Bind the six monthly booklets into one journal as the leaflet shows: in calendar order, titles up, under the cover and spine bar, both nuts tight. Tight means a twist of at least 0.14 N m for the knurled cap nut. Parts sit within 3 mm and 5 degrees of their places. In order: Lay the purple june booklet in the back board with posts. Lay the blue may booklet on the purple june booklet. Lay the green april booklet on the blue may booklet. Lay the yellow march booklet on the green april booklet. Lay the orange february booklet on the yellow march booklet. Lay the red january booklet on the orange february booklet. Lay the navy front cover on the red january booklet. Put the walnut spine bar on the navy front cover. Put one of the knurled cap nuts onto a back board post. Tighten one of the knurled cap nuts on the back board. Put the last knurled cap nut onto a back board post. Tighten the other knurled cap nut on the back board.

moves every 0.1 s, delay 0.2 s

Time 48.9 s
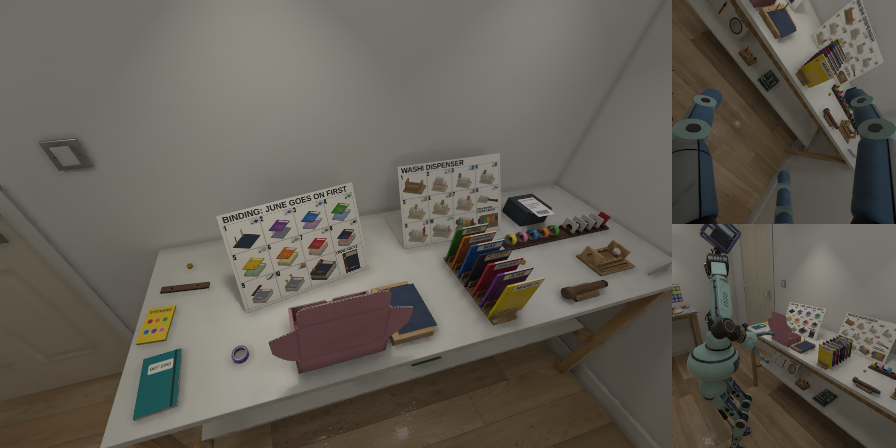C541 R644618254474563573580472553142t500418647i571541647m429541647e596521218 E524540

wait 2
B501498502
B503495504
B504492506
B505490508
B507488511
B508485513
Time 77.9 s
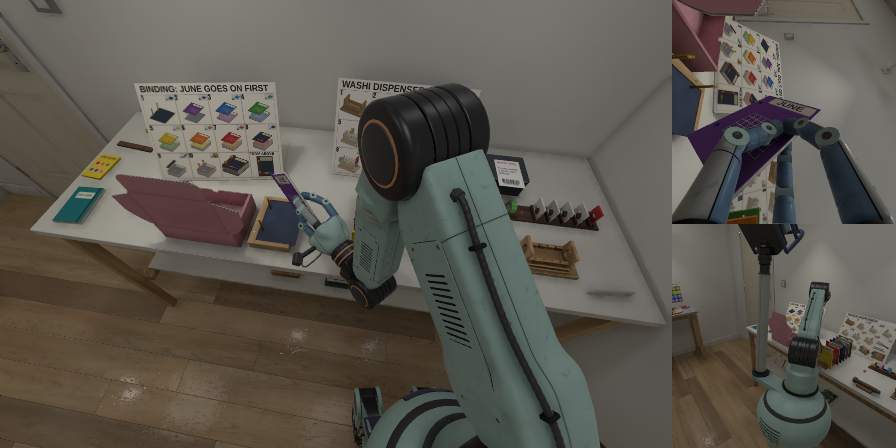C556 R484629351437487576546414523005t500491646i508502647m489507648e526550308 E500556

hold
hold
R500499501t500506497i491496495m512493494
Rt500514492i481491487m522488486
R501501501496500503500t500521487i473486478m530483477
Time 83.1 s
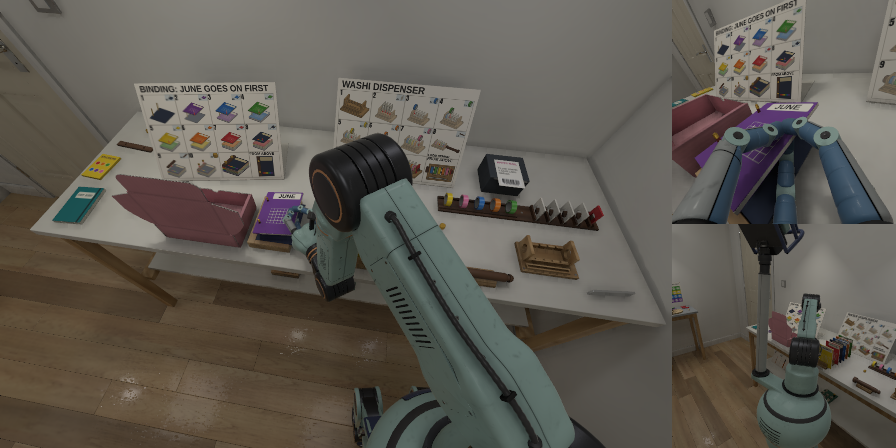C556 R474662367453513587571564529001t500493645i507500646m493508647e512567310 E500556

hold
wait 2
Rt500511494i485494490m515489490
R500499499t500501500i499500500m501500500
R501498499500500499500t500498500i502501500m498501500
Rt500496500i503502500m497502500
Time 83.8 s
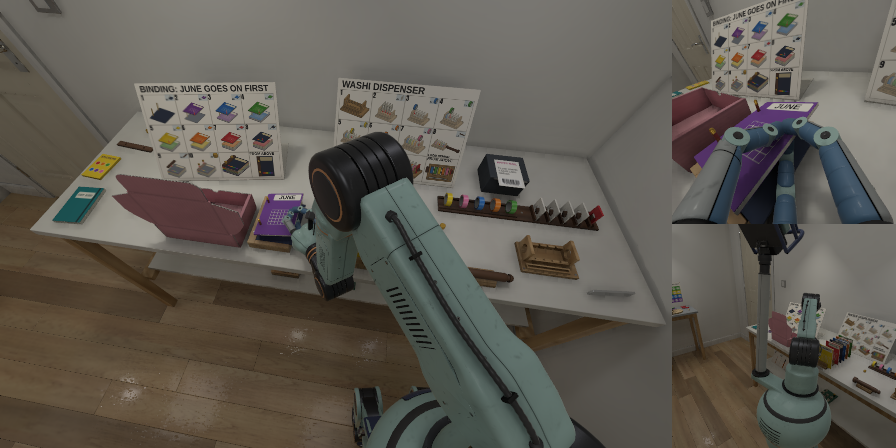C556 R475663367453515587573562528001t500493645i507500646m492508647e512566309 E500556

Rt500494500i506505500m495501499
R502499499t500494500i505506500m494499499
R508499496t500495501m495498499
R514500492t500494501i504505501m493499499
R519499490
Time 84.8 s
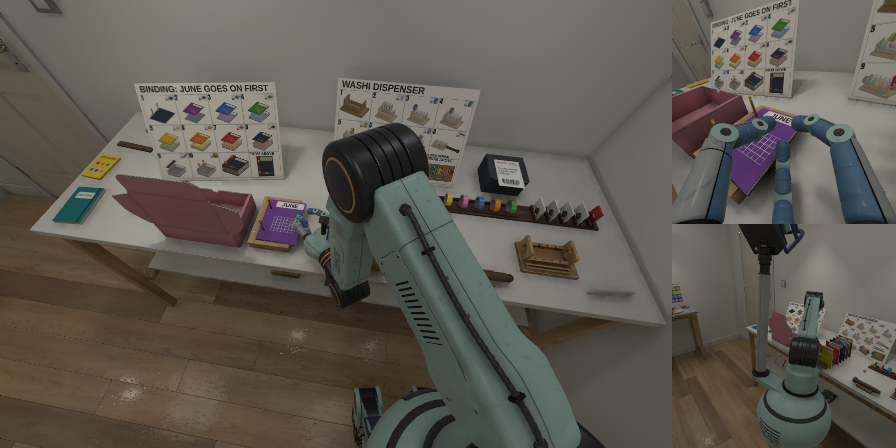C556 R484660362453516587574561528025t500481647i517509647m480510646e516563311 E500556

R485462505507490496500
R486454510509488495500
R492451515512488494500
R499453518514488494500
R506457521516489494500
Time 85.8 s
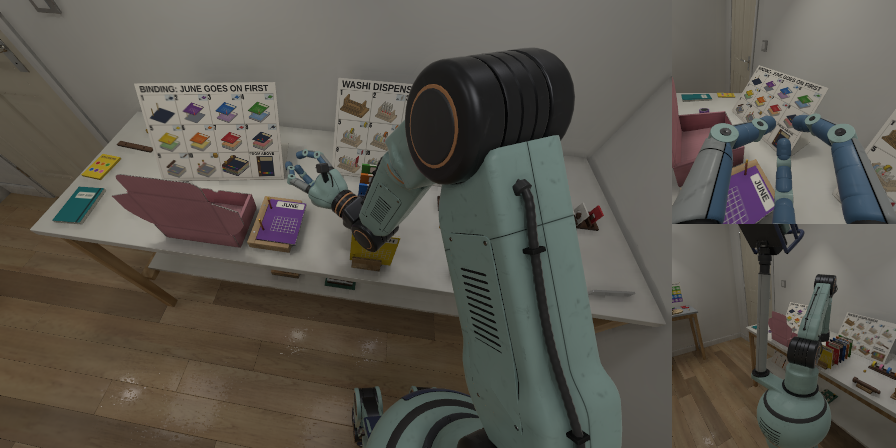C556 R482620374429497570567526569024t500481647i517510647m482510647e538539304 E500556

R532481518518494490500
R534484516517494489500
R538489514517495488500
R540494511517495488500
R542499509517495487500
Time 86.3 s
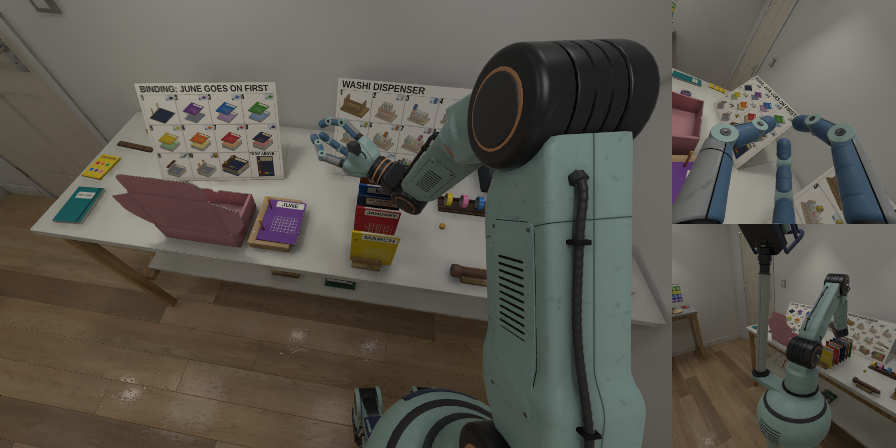C556 R498607384419488558559487580024t500481647i517510647m482510647e553538305 E500556

R543503507516495486500
R544508504514494486500
R545513501513494485500
R546518499512494485500
R545523496511494485500
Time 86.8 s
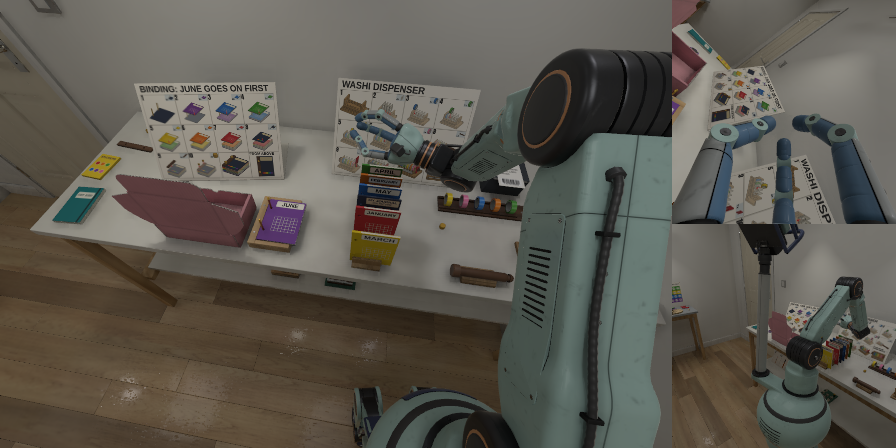C556 R521607388412494546543451576024t500481647i517510647m482510647e567541308 E500556

R541527493510494486500
R540531490509493486500
R537536488508492486500
R532539486507492487500
R527545483506491487500
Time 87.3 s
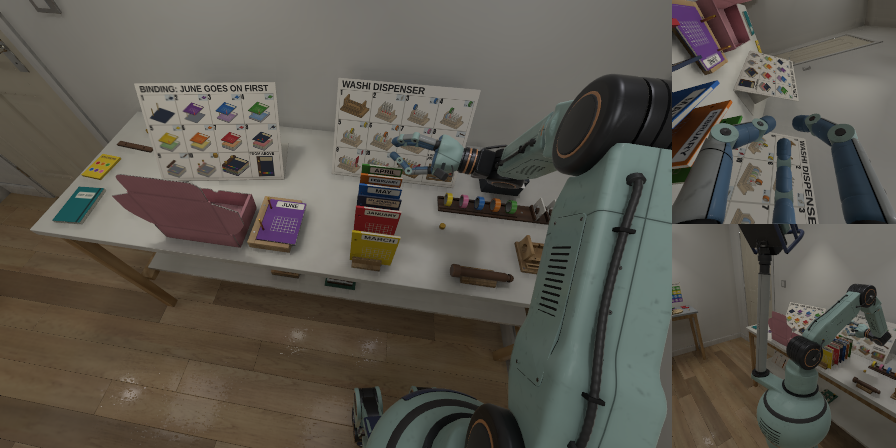C556 R545621385407510535517427566024t500481647i517510647m482510647e582549310 E500556

R519547481505491488500
R511549479504490489500
R504548479503490490500
R499539483502492493500
R497525489501495496500
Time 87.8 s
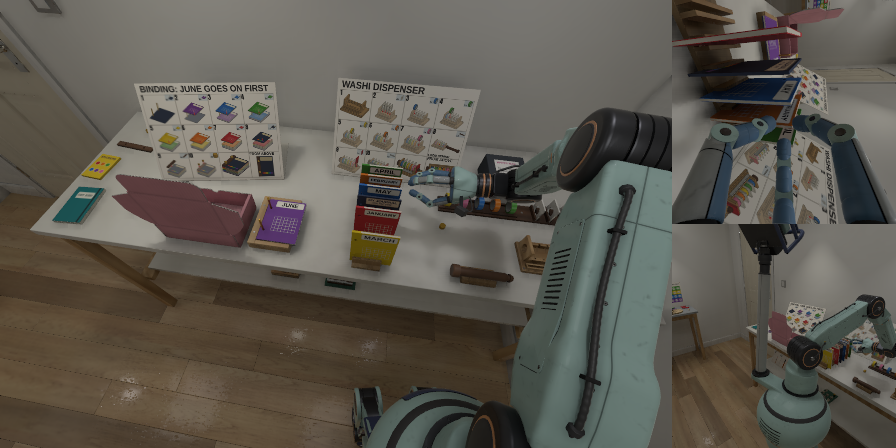C556 R558646375406528521489419557024t500481647i517510647m482510647e591561313 E500556

R497513494
R499504498500499499500
hold
hold
hold
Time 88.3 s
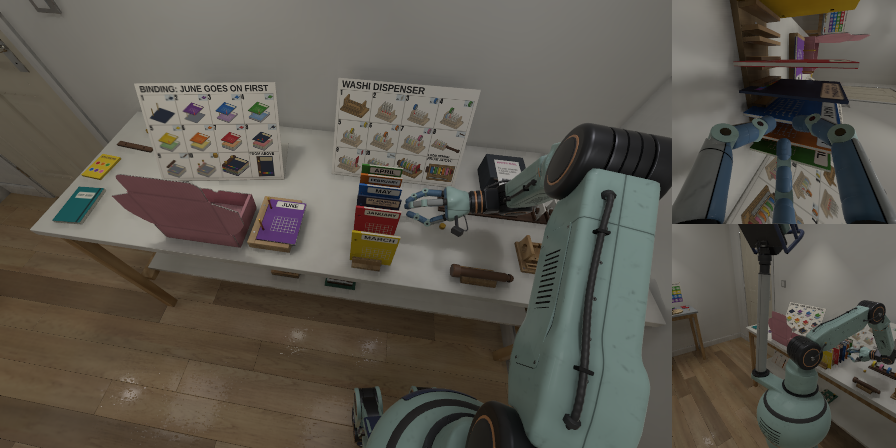C556 R558659369407534514479419554024t500481647i517510647m482510647e592567316 E500556

R491504501500500499500
R482508503
R478509503501499499500
R480508503
R485505502500500500500
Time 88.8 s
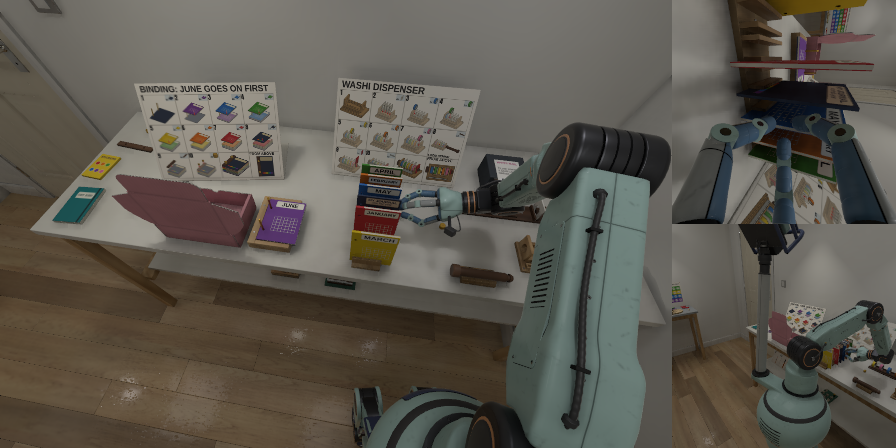C556 R553661370407535513477419554024t500481647i517510647m482510647e590567317 E500556

R491503501t500506500i495497500m505497500
R496502501
R498501500t500506500i495497500m505497500
R499500500t500506500i494497500m505497500
R499500500t500506500i495497500m505497500
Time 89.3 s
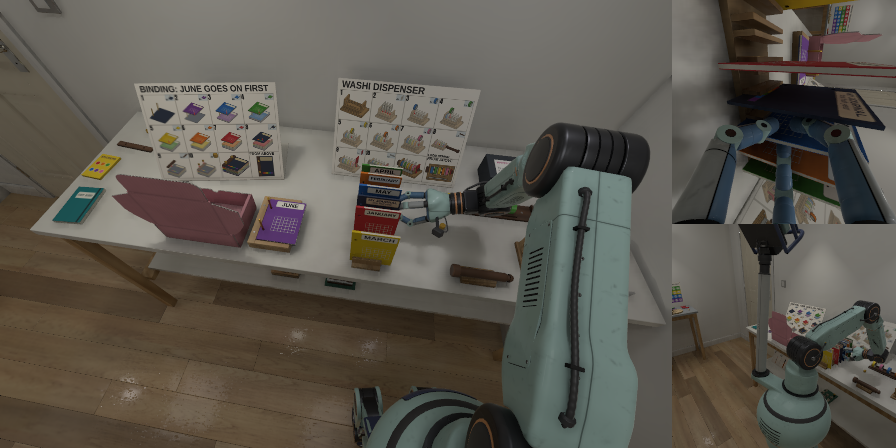C556 R547663371407535513477418553015t500486647i514508647m486508647e586568318 E500556

R499500500t500506499i495497499m501500499
Rt500501499i494497499
R500499500i494497499
Rt500509495i489495493m515491492
R500499500t500518490i480489484m525486485
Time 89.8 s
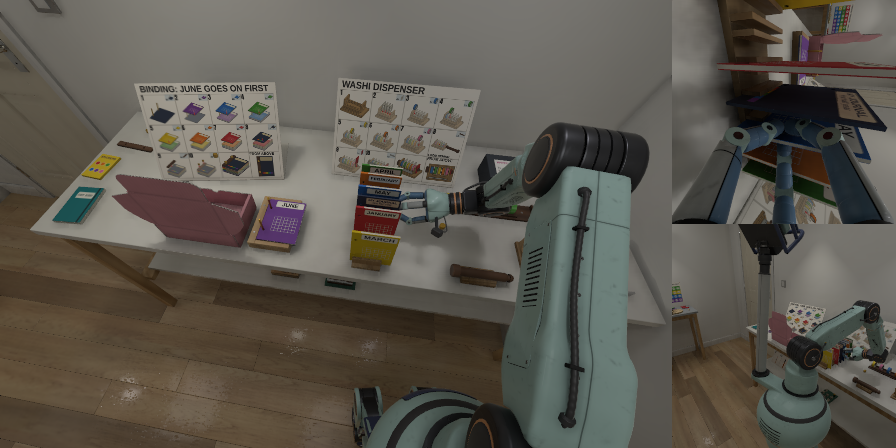C556 R546663371407535513477418553006t500491647i508504647m487508647e586568318 E500556

Rt500524485i473485476m532482477
hold
Ri474486478
R500499500t500519488i477488481m527484480
R500495500t500514492i483491488m520488487
R500490500t500510495i487494492m516491491
R500484499t500508496i491496494m513492493
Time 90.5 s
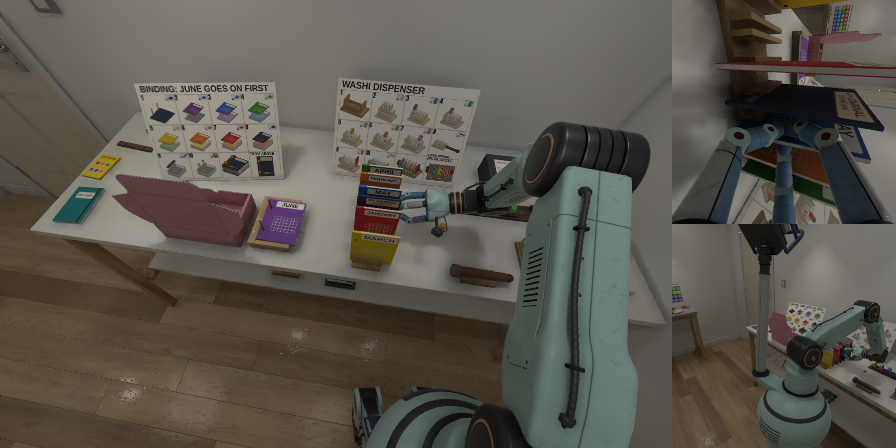C556 R546663371407535513477418553001t500493645i506502646m489506647e586568318 E500556

R500481499t500506497i493497495m511494494
R500480500t500505498i494498497m509495496
R500480500t500504498i495499497m508495496
R501479500t500503499i496499498m507495497
R501479500500500501500i497499498m507496497
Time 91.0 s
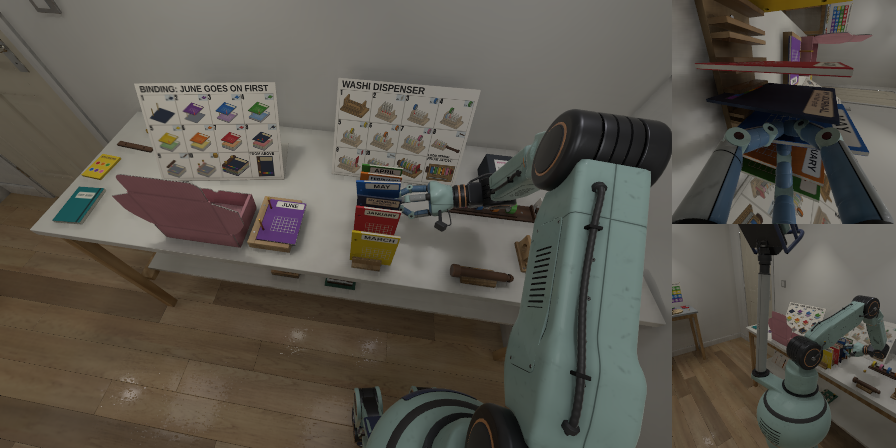C556 R546655371407535513477419553003t500493646i507503646m489507647e585561316 E500556

R500476500500500503500t500502499m506496497
R500471500500500504500i497500499
R500467500501500506500i497500499
R500464500501499507500i498500499
R501463500501499507500t500502499m507497497
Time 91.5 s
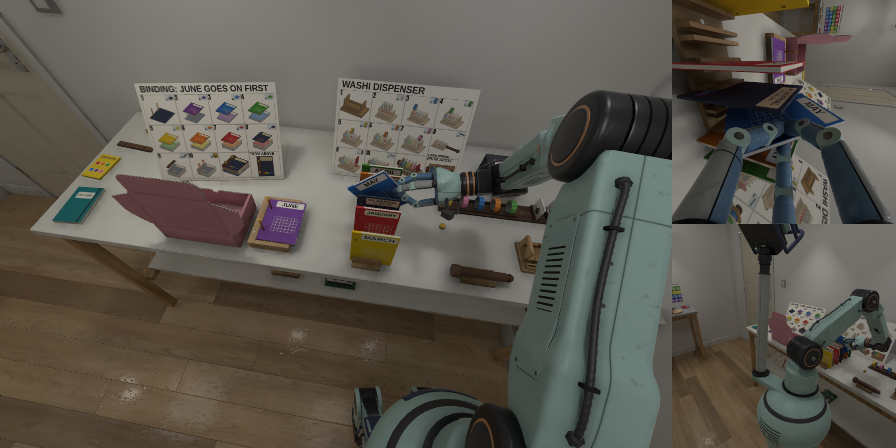C556 R546641370406532514479418553004t500492646i508503646m488506648e584553312 E500556

R501463500501500507500m507498497
R500470500501500506500
R500478500501500505500
R500488500
hold
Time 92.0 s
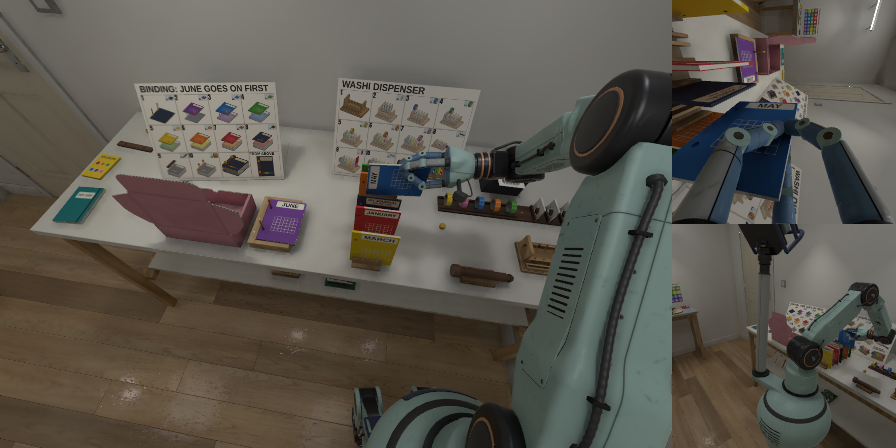C556 R547622371403521514489415552004t500492646i508504646m488507648e583545307 E500556

hold
hold
R499494505502501502500t500504498i494497497m510495495
R498487510503504503500t500505498i493497497m511495494
R494478516505507504500
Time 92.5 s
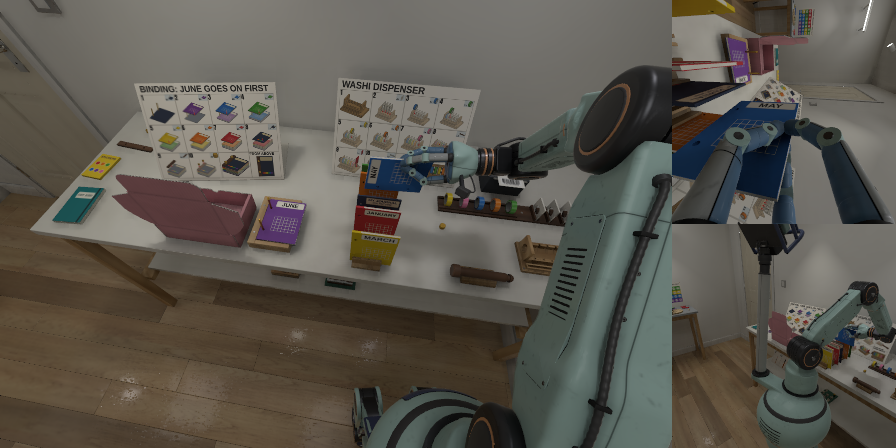C556 R547619371403519514491415551004t500492646i508504646m488507648e583545306 E500556

R488470521507509505500m511495494
R480469521507509506500
R474471520507510507500
R468473518507510507500
R465476515506509507500
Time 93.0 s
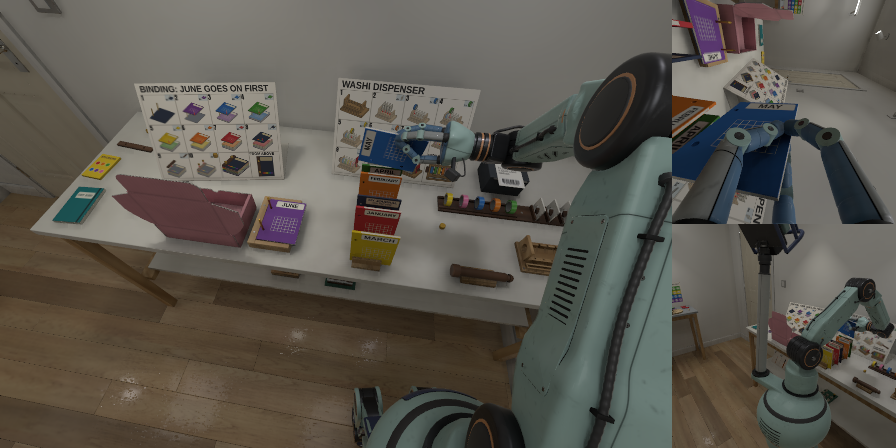C556 R541606380404509527504410543003t500492646i507503646m488506648e579540304 E500556

R461479512504509508500
R459482509503509507500
R455486506502509507500
R455490503501509507500
R453496499499509506500
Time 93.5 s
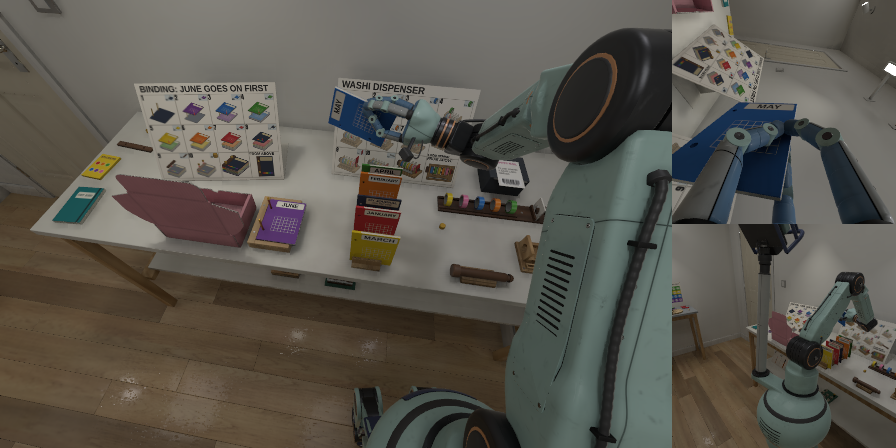C556 R521593388410493543523408532003t500492646i507503646m488506648e567534302 E500556

R453500495498509505500
R454505491496509504500
R455511488495509503500
R458517485493509501500
R461521483492508500500
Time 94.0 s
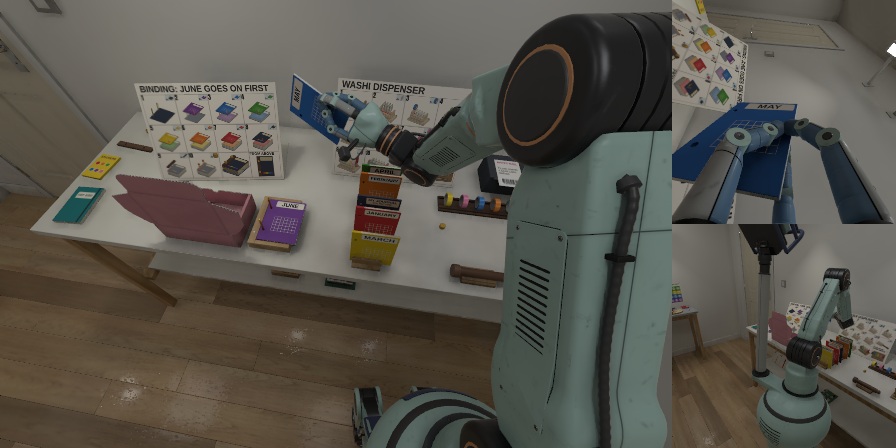C556 R496591388420485558537412529003t500492646i507503646m488506648e552531299 E500556

R466524480492508499500
R470528479492508498500m512496494
R474532478492507497500
R477535477491507496500
R483537478491507495500
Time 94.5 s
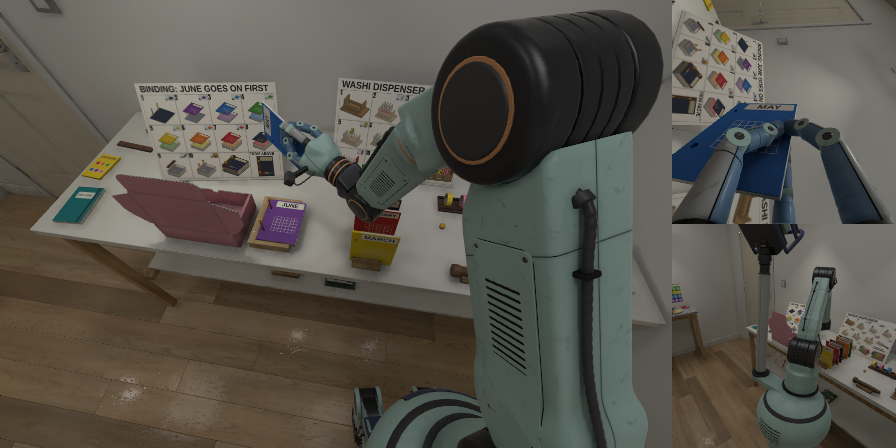C556 R476603378430494571542416534003t500492646i507503646m488506648e537531295 E500556

R487538479492507495500
R492541481492508495500
R497542485493508494500
R502544489494509494500
R506541494496510495500
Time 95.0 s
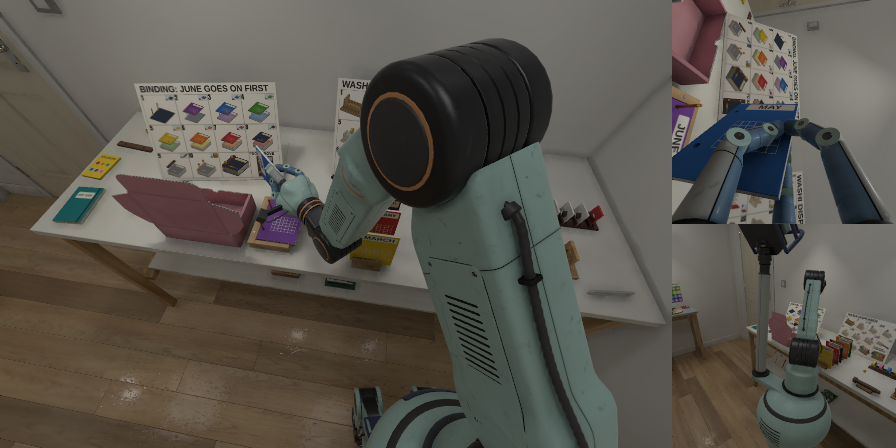C556 R467625367441512580540419542003t500493646i507503646m488507648e524535295 E500556

R507531497497508496500
R506520500498505497500
R504509500
hold
hold
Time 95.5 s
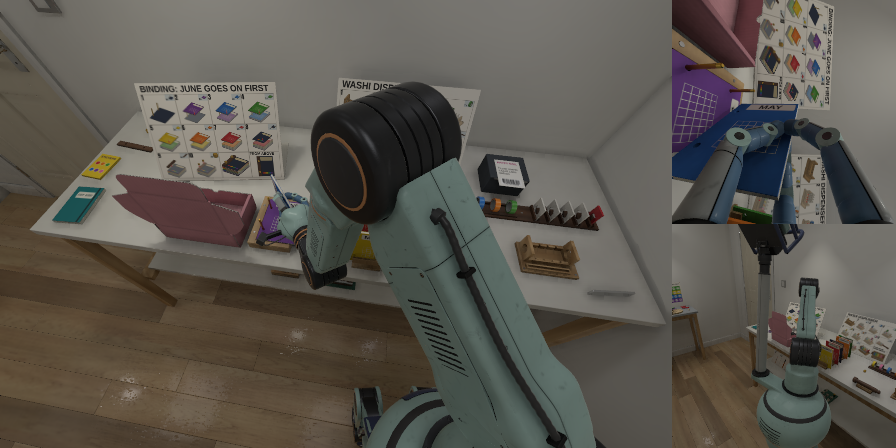C556 R470643364454522586539418542003t500493646i507503646m488507648e515545298 E500556

hold
hold
R500504500t500504498i495499498m510495495
R500507500t500503498i496500498m509496495
R500506500498500499500t500502499i497500499m508496496
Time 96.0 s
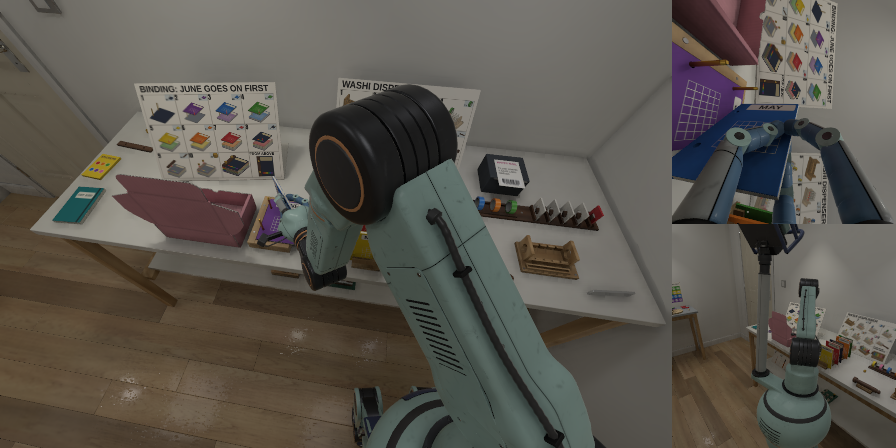C556 R471645364455523586539418542003t500493646i507503646m488507648e515545298 E500556

R500504500495500497500m507497497
R500502501490500494500i498500499
R499501501486500491500t500502499m507497497
R499500501484500490500m506496497
R499500501483500490500
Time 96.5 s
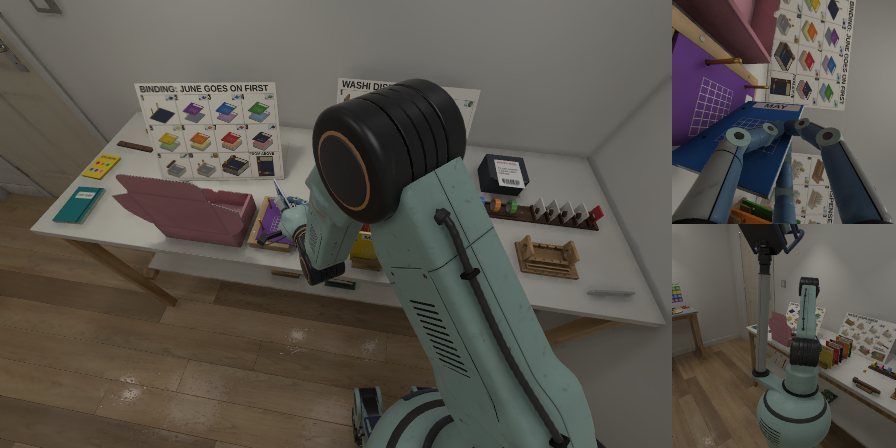C556 R471648364457534584534420550004t500492646i508504647m488508648e516544297 E500556

R499500501483500490500m505495497
R499500501484500491500
R499500501487500493500i498500499m504494497
R499500500491500495500
hold
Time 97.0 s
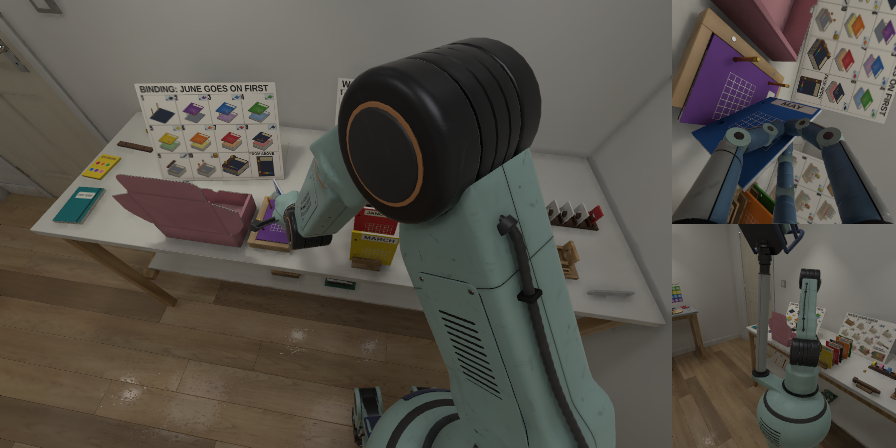C556 R471648365466563569521433571004t500492646i508504646m489509648e521533290 E500556

R500501500498500499500
hold
hold
R500500500t500503499i494499498m506492497
R500499500t500510495i486493492m514487491
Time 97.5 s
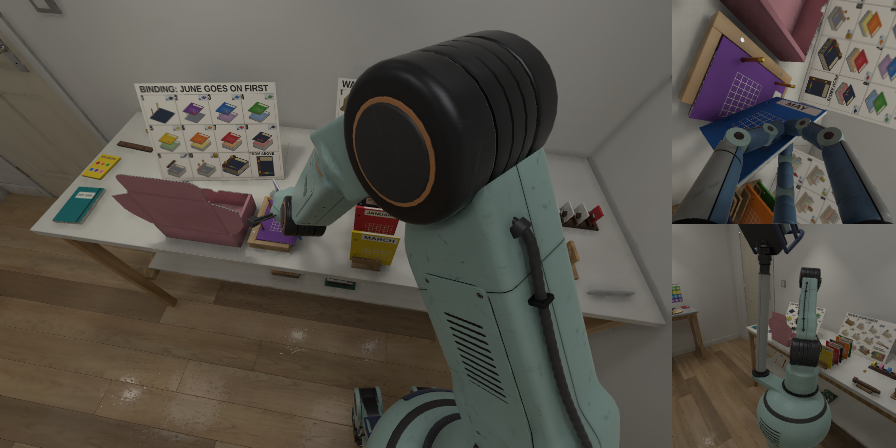C556 R470648364468569565519437575004t500492646i508504646m489509647e522531289 E500556

R500496501t500518490i477488484m524482482
R500493501t500522485i473486478m529480475
R502487500i474486478
R504484500501501501500t501522485m529481476
R506484504502504505500
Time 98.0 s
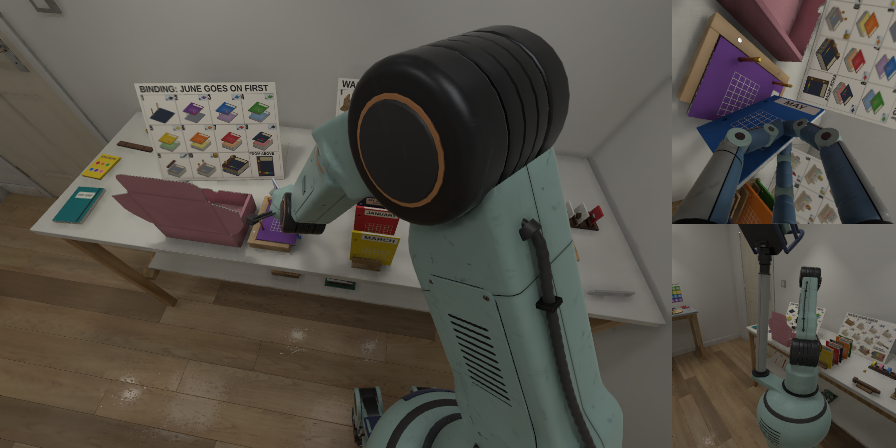C556 R471646364469569565519437575001t500493646i506502645m490506647e523530288 E500556

R508487507503508509500
R511490507503511512500
R512493505503512515500
R512497503502513517500
R513501500501513517500
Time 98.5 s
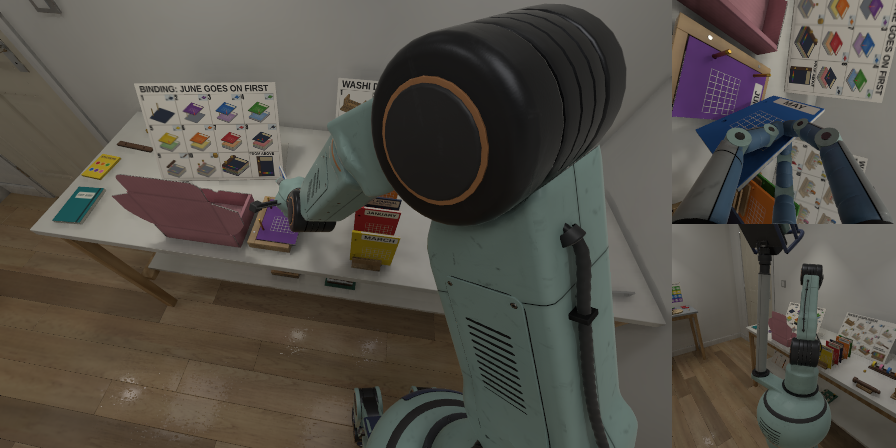C556 R475638367468561572538438569001t500494646i506502645m490507647e527527286 E500556

R512504497500512518500
R510506495499510519500
R509508494498509519500m528480476
R509509493498509519500
R507509492498509519500
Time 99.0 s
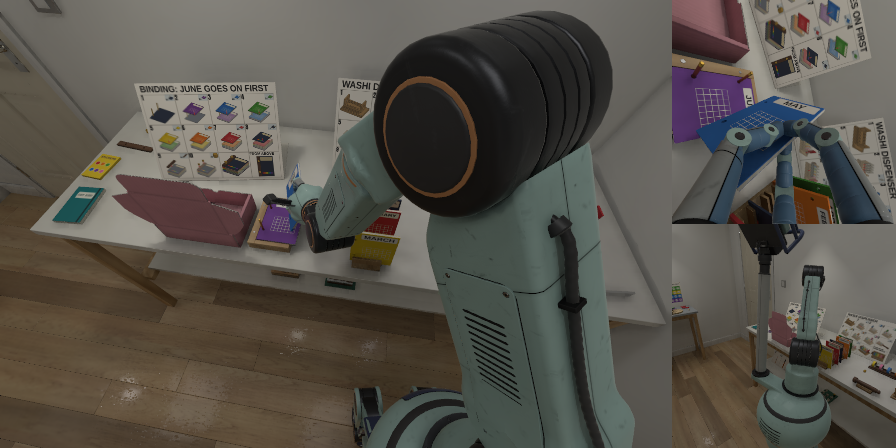C556 R481639366465550579570458558001t500494646i506502645m490507647e527529288 E500556

R506510491497508520500
R505511490496507520500
R504510490497506520500
R502511490497506521500
R501511490496505521500
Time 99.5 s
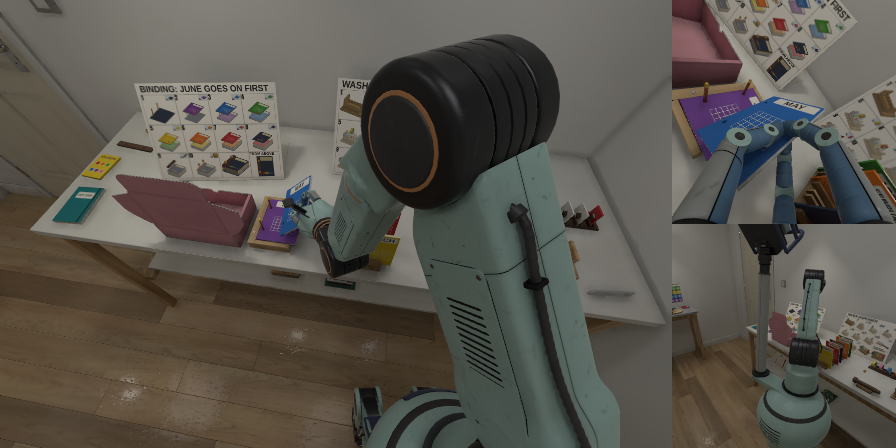C556 R484645361460542582588491547001t500494646i506502645m490507647e526534293 E500556

R500511491496504521500
R499511491496503522500
R497511491497502522500
R495511492497501521500
R495509494498500517500
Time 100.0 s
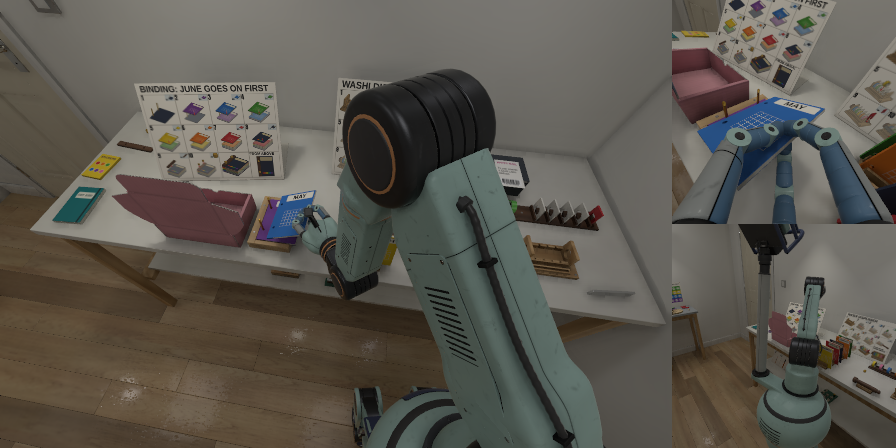C556 R484650356452530582587532539001t500494646i506502645m490507647e522543301 E500556

R497506496500500511500
R499503498500500506500
hold
hold
hold
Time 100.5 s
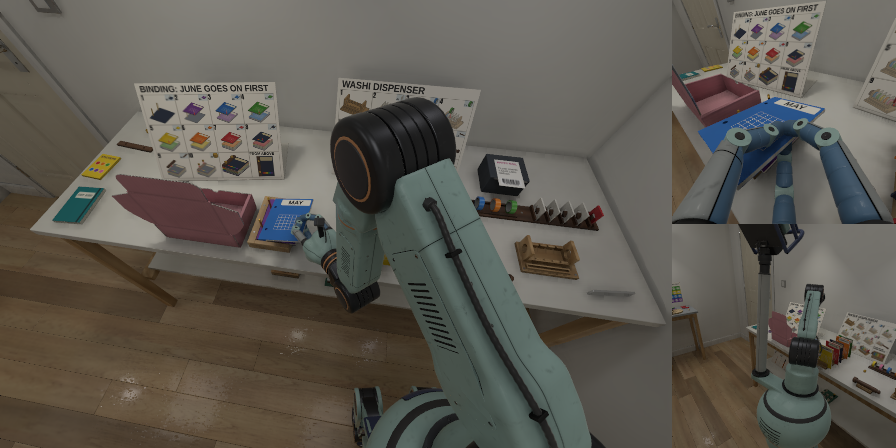C556 R482653353447521582577552537001t500494646i506502645m490507647e519553306 E500556

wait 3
R494502508504499502500
R488505517508499503500
R487507519507499504500
R489505515505500504500
R491505513503500503500
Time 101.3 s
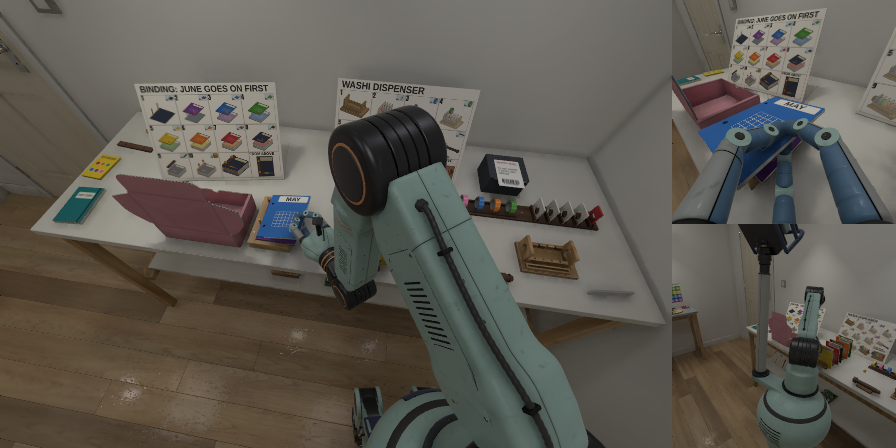C556 R480654357446515582576551541001t500494646i506502645m490507647e518558309 E500556

R492505511501500503500
R496507507
R499508503
R501508500
R501507500
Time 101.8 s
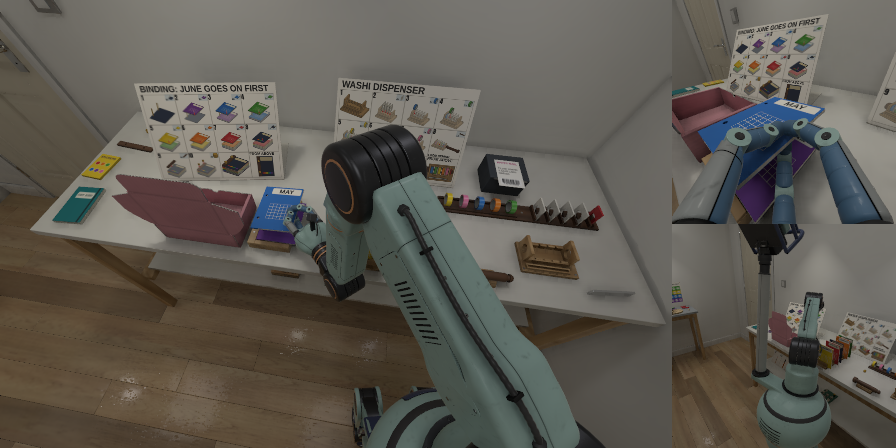C556 R475657364445508583573553543001t500494646i506502645m490507647e516565311 E500556

R500505499
R499503498
R499501500
R499501502
R499503502500500497500
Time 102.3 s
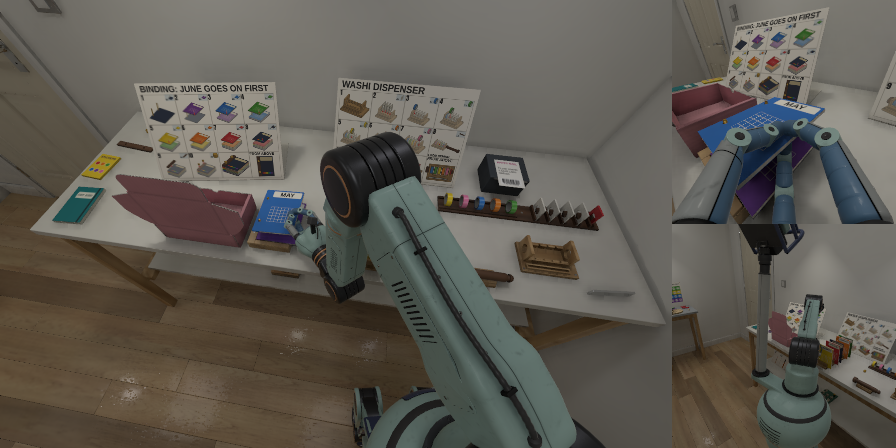C556 R475661364445508583573553543001t500494646i506502645m490507647e515569312 E500556

R499505500499500495500
R499506499499500494500
R500506499499500494500
R500504500
hold
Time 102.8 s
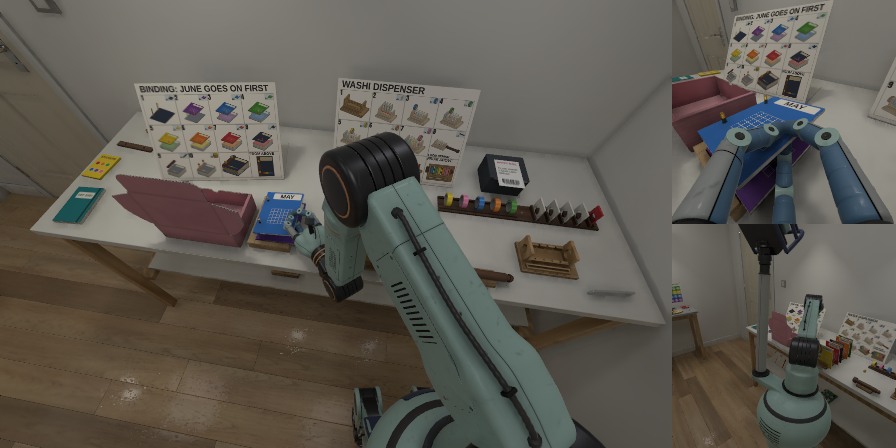C556 R475663364445512583576549543001t500494646i506502645m490507647e515568312 E500556

R500500500
hold
Rt500517490i479490485m522484484
Rt500506497i492496496m508494496
R501499500t500499500i501500500m499500500
Rt500497500i503502500m497501500
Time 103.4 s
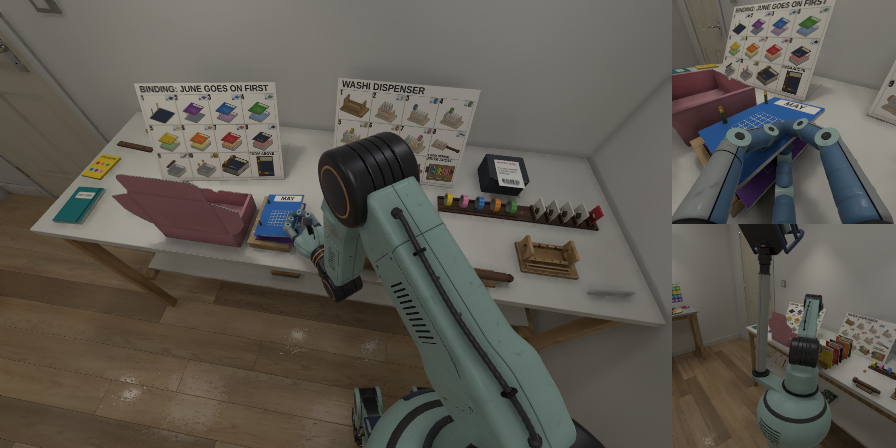C556 R475664364446514583577547543001t500494646i506502645m490507647e515568312 E500556

R501498499t500496499i504503499m496502499
Rt500493500i506505500m495503499
R501499499
R507500495i504504501m498501498
R513500489t500495500i505504501m496502499
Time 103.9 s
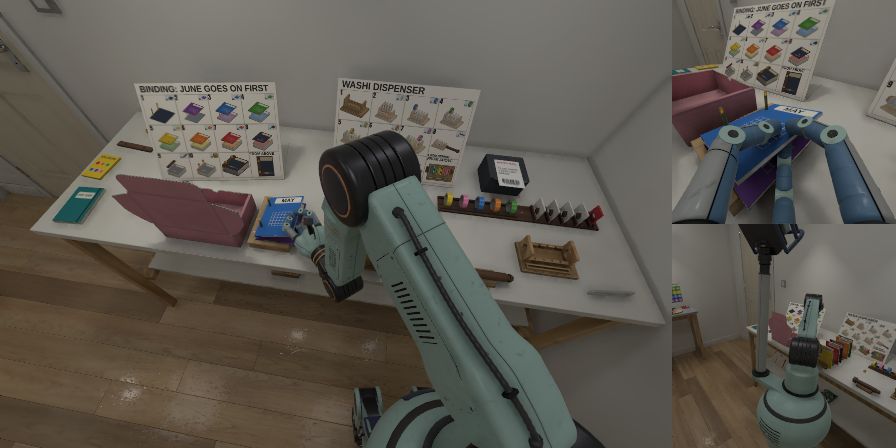C556 R475663364446514583577547543012t500488646i510504645m484510647e515567312 E500556

R516498487m496501499
R516495487
R513493490m501499500
R507490494500499499500m503498501
R498482499501497499500m504498501
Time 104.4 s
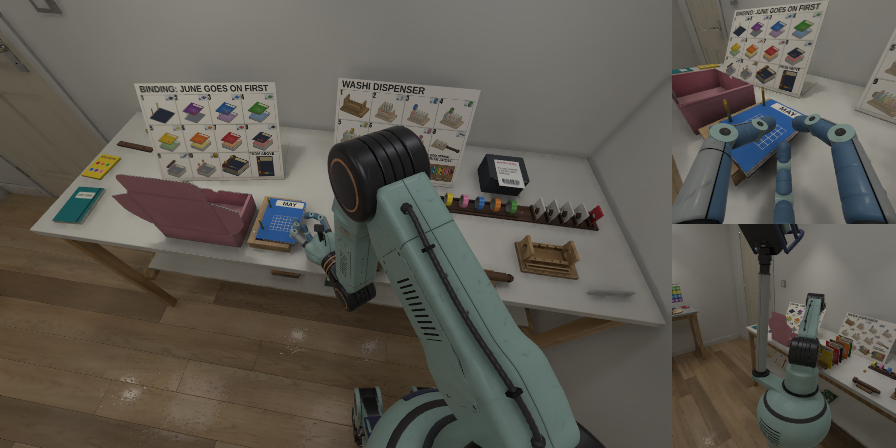C556 R482662358446515583577547542026t500481646i517510647m479512646e518566313 E500556

R489471504502495499500
R485460508504492498500
R484450512506491498500
R488447517509491498500
R493447520512491498500
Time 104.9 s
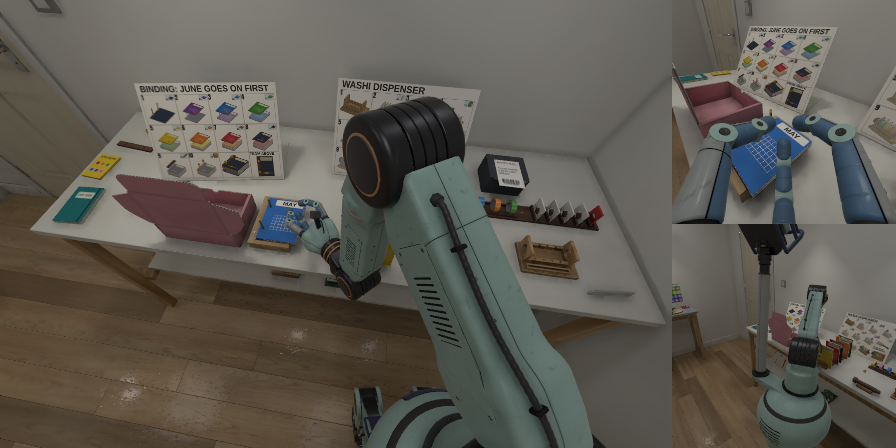C556 R478646359439512578574543552024t500481646i517510647m483510647e522554309 E500556

R499450523513491497500
R503452526515492497500
R509456527516493496500
R513459528517494495500
R518462529518494495500
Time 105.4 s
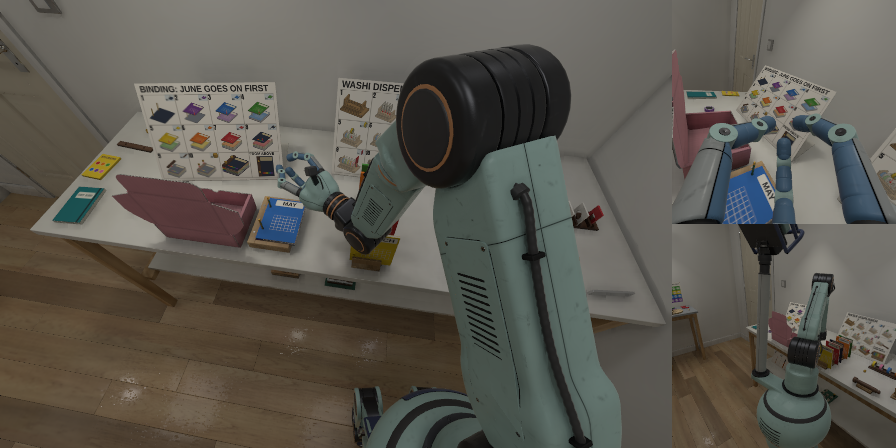C556 R476618371427498569566524571023t500481646i517510647m483510647e534538302 E500556

R522468528518494494500
R527471528519495493500
R530475527518496492500
R533481525518496491500
R537486523518495490500
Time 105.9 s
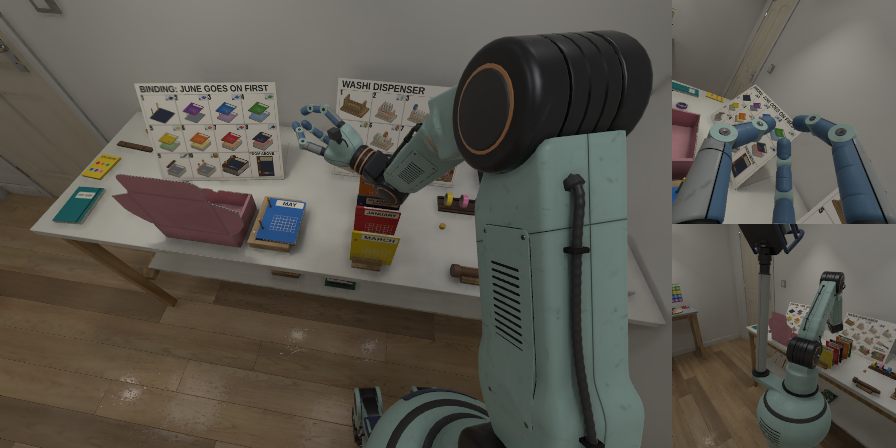C556 R488599387420485558559490580023t500481646i517510647m483510647e546536303 E500556

R541492521517495489500
R543497518516496489500
R546504515516496488500
R547510513515496487500
R547515510513496487500
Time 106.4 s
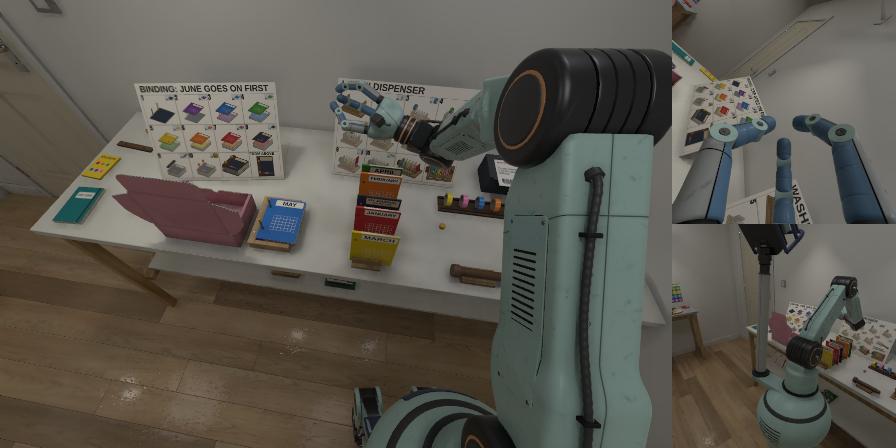C556 R509594398412486545546453575023t500481646i517510647m483510647e559541308 E500556

R547520506511495487500
R546525502510495487500
R544529500509495487500
R542534498507495487500
R540537495506495487500
